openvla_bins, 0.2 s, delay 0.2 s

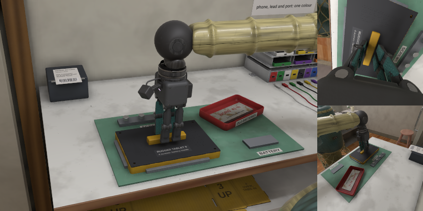R 22 63 851, -5 88 47, -34 -46 82, 30. Camera 513, 5 -88 -47

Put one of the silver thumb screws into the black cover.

111 111 152 129 112 118 67
